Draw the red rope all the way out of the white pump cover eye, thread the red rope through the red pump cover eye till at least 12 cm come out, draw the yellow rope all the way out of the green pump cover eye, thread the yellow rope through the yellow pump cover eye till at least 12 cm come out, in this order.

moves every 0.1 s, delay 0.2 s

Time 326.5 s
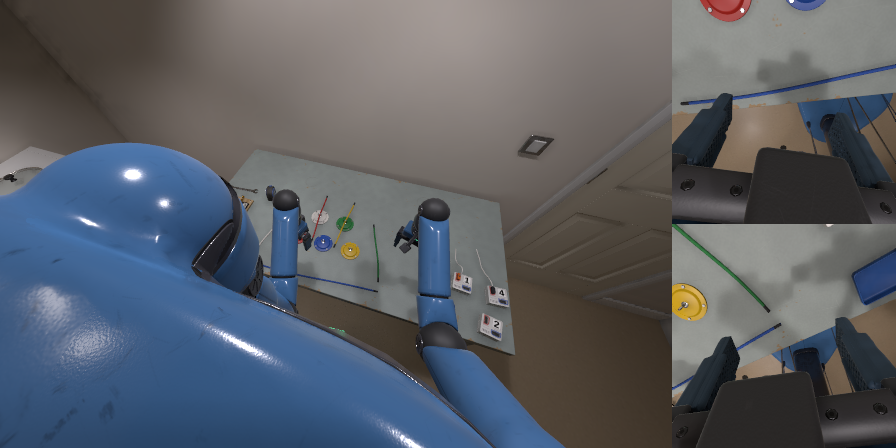C557 R564679337500600500581500441094e554638260 L462689354500600500581500441094e461654278

hold
R500502500 L500502500
R500508500e500508500 L500508500e500508500
R500513499e500515500 L500513500e500515500
R500512500e500514500 L500512500e500514500
R500505501e500507500 L500505500e500507500
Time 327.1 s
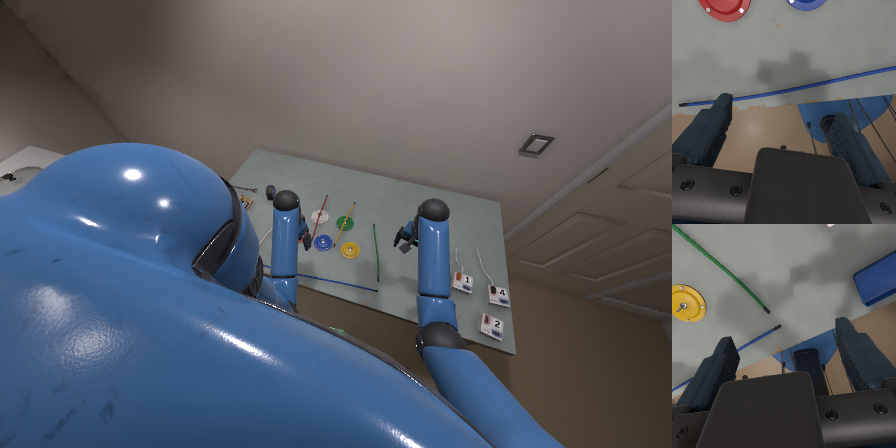C557 R564680337500600500581500441094e554637260 L462689354500600500581500441094e461653278

hold
hold
R500500499 L502508509501497499460
L505518520502495499460
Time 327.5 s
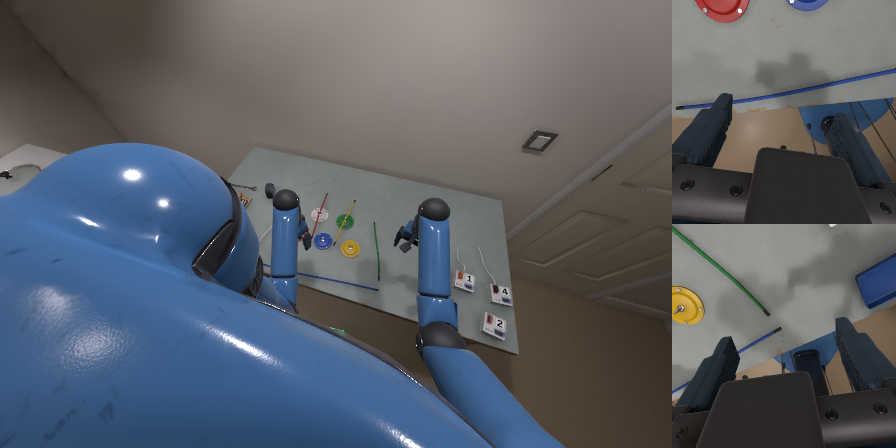C557 R564679337500600500581500441094e554638260 L462689354500600500581500441094e461654278

L508524529503493499460
L509529534504491498460
L509531536505490498460
L509531537505490498467
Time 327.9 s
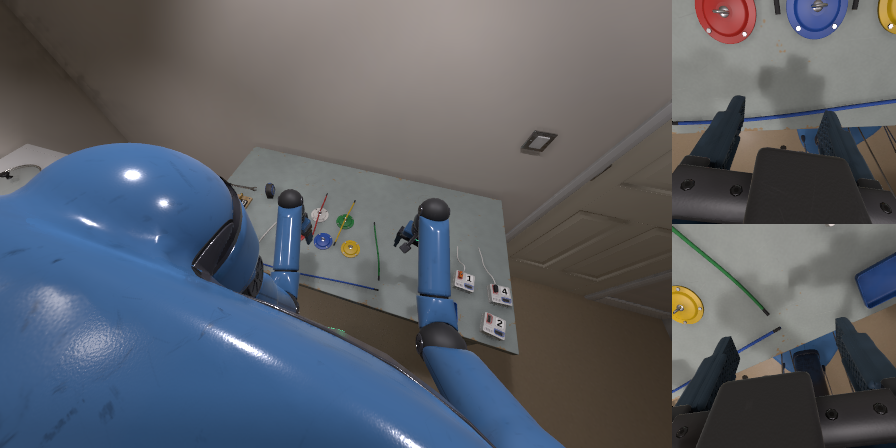C557 R564679337500600500581500441094e554638260 L465697364501600503586501448064e461654283

L509530537505490498500
L509530536505490498500
L509529535505491498500
L509527532505492498500
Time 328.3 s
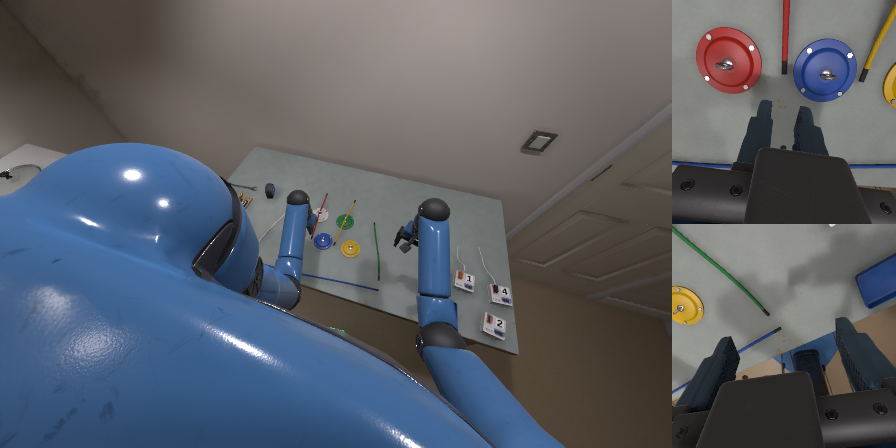C557 R564679337500600500581500441094e554638260 L469711380503599510592501462024e462652293

L507521525504493498500
L504513517503495499500
L502506508
L500501502
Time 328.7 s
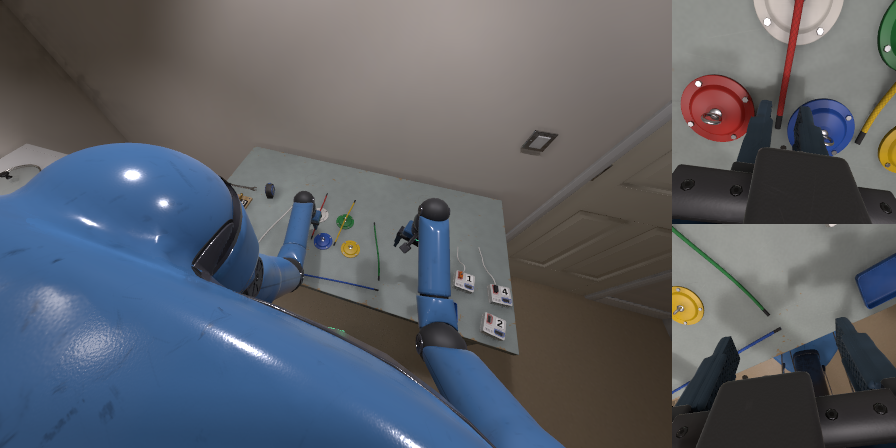C557 R564679337500600500581500441094e554638260 L472722392504599515596500472024e463648305

hold
hold
L500508501500499500500
L501516503500498500500
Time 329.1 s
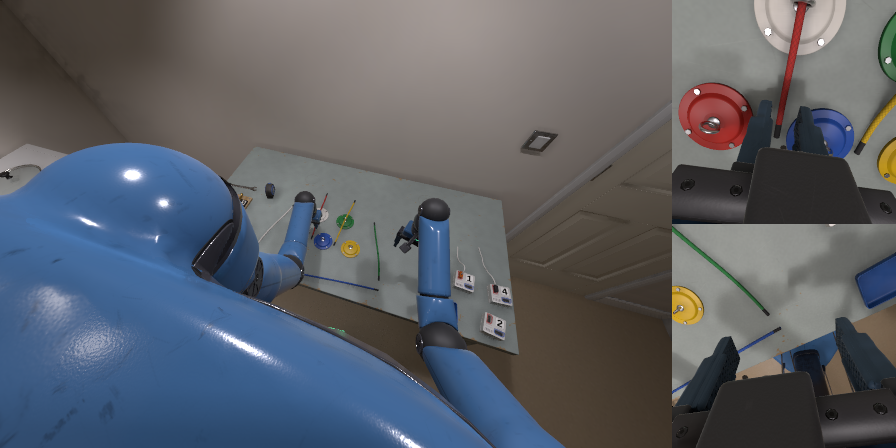C557 R564679337500600500581500441094e554638260 L472723394504598517597500474024e464647307

L501519503
L501518503500499500500
L501515502
L500510502
